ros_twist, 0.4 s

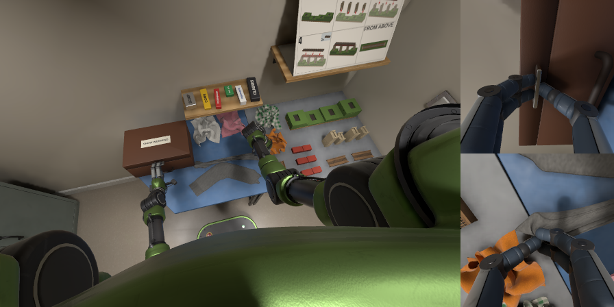R 481 -284 47, 0 1 -100, 36 93 1, 0, tips 0 -3 141, 12 6 145, -12 6 144. L 501 255 140, 99 -1 -15, -15 0 -99, 0, tips 0 8 143, 12 -9 145, -12 -9 145. Base. Camera 92 -14 1027, 40 -10 -91, -24 -97 0

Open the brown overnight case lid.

right_twist: {linear: {x: -0.023, y: 0.002, z: 0.002}, angular: {x: 0.00, y: 0.00, z: 0.00}}
right_gripper: {position: 0.000}
right_thumb: {thumb_x: 0.000, thumb_y: 0.000, thumb_z: 0.000}
right_index: {index_x: 0.000, index_y: 0.000, index_z: 0.000}
right_middle: {middle_x: 0.000, middle_y: 0.000, middle_z: 0.000}
left_twist: {linear: {x: 0.009, y: 0.004, z: 0.016}, angular: {x: 0.00, y: 0.08, z: -0.01}}
left_gripper: {position: 0.000}
left_thumb: {thumb_x: 0.000, thumb_y: 0.000, thumb_z: 0.000}
left_index: {index_x: 0.000, index_y: 0.000, index_z: 0.000}
left_middle: {middle_x: 0.000, middle_y: 0.002, middle_z: -0.002}
cmd_vel: {linear: {x: 0.000, y: 0.000}, angular: {z: 0.000}}
